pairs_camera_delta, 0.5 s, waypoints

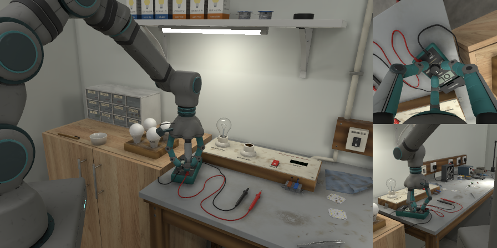R -2 140 985, -1 95 32, -11 -32 94, 38, tips 0 -28 178, 25 14 179, -25 14 178. Camera 498, 2 -95 -32

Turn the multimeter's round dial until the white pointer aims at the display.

position x=+1 y=-66 z=-22 grip=+1 thumb thumb_x=+0 thumb_y=-1 thumb_z=+0 index index_x=+0 index_y=+0 index_z=+0 middle middle_x=+0 middle_y=+0 middle_z=+0
